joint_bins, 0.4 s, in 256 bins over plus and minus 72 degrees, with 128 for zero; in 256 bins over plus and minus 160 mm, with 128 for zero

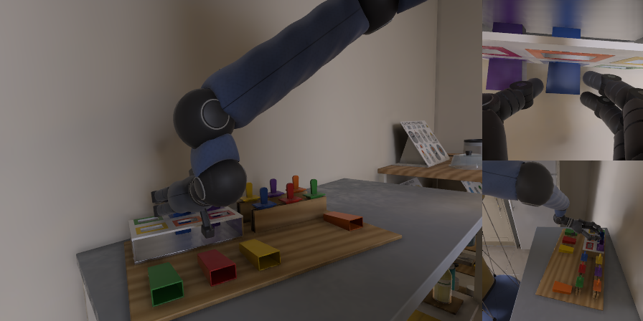R joints 82 -6 -122 86 -67 -78 99, 855 206 98, 95 1 -32, -2 100 0, 51, tips 0 -37 176, 15 36 178, -15 36 178. Torso joints 851. Camera 246 342 256, 89 -44 -11, -44 -90 -5

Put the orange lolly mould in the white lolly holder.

107 149 166 147 112 105 108 86 128 128 128 128 128 128 128 128 128 129
